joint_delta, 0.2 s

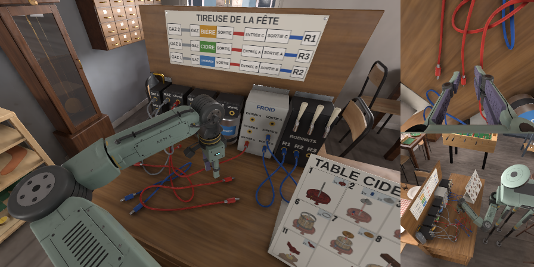R joints -84 93 77 122 -100 -92 6, 615 138 85, 8 -9 -99, 70 71 -1, 30. Torso joints 601. Base. Camera 236 33 562, 72 30 -63, 38 -92 0

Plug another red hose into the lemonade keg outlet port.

R551487510487513526520500 T499 B500500500
